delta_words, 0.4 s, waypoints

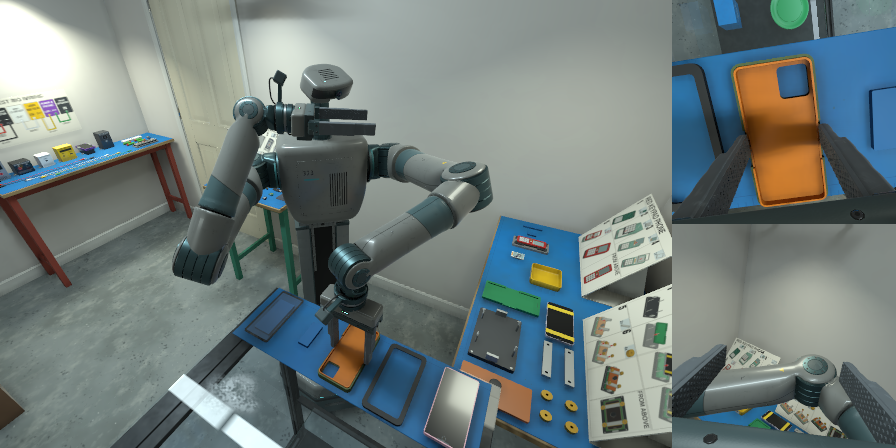R 64 206 740, 100 7 4, 4 -4 -100, 128. L 21 663 468, 0 100 1, -86 0 52, 78. Base. Camera 688, -1 55 84, 100 2 0

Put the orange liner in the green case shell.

R right 0 L left 1 down 2 away 1 close 3 B500500500
